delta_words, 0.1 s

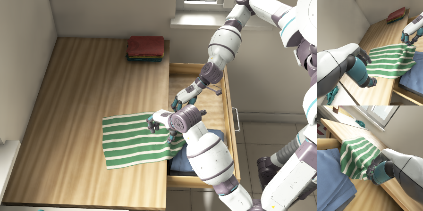R 130 1458 1289, -16 99 -6, -92 -17 -35, 0, tips 22 55 150, 32 69 154, 6 68 152. L 27 1274 1004, -9 100 0, 68 6 -73, 61, tips 21 -17 153, 30 -98 154, 5 -98 155. Base. Camera 1618, 1 74 67, 100 -1 0

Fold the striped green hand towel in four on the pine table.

R right 0 tipaway 0 open 49t500466503i498524500m500528502 L right 0t500500500i500500500m500500500 B500500500
